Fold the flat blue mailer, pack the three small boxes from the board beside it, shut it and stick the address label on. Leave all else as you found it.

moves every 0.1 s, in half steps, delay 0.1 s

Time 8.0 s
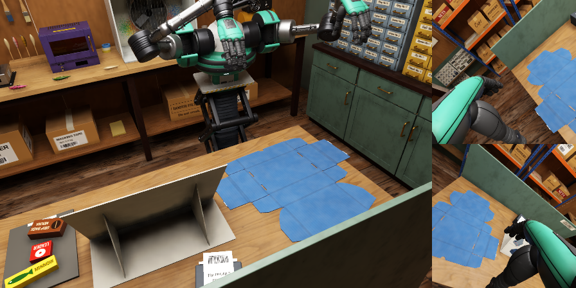C535 R511592505501600500529499404096t515488623i521606624m504606625r487607622l472604602e429585536 L607582516499600500470499595094t545494625i522384620m504387624r487390621l472396602e620595593

Lt500415453i504477479m500466480r496471481l491485487
Lt482446468i502490489m500484488r497480484l492488488
Lt481475485m501492492r498490491
Lt491492496r499495495
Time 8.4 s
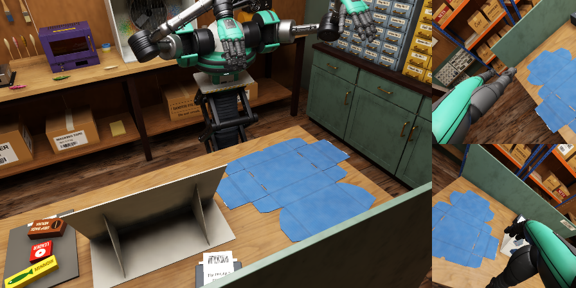C535 R511592505501600500529499404096t515488623i521606624m504606625r487607622l472604602e429585536 L607582516499600500470499595033t563402578i526358599m504351606r483359601l462382592e620595593

Lt494496499i500500499l499496496
L500502497i500500499m500499499
L497510486499504499500t498498499i500500499
L493524470499510499500t501500499i501496495l499498497e490526481
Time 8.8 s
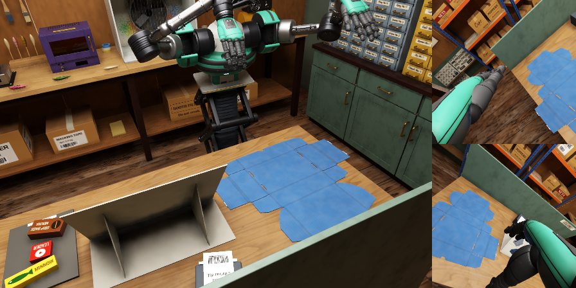C535 R511592505501600500529499404096t515488623i521606624m504606625r487607622l472604602e429585536 L607582516499600500470499595028t556397576i526361602m505347602r482355598l461380589e620595593

L492540452497514500500l499498497e484538469
L493560438496518499500t500500499e479552464
L491578428494522497500t499499500e475568466
L492598422494524500500e468580464
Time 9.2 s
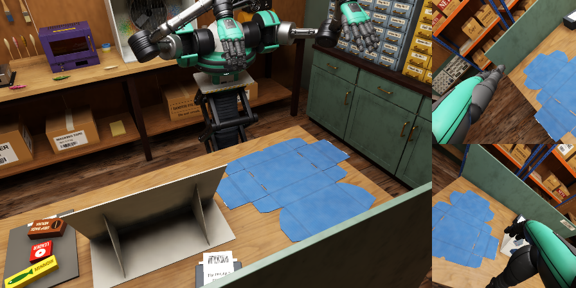C535 R511592505501600500529499404096t515488623i521606624m504606625r487607622l472604602e429584536 L605592505500600498482502598028t556397574i527360601m505347602r482355597l460379588e615606586

L494620422494522500500i500497496e462594470
L499640426494520500500e458602477
L500654436497518500500e451608486
L502668451500514500500e448608495
